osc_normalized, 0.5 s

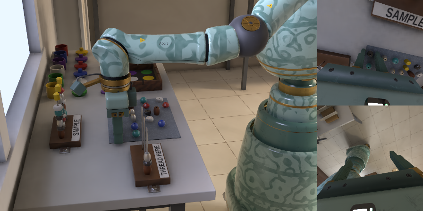R 334 -307 276, 0 0 -100, 0 -100 0, 110. L 579 456 15, 1 0 -100, 12 -99 0, 28. Camera 501 1329 520, -2 -90 -44, -100 2 -1

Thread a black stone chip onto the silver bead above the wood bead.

[0.000, 0.000, 0.000, 0.000, 0.000, 0.000, -1.00, 0.002, -0.002, 0.002, 0.000, 0.000, 0.000, 1.00]
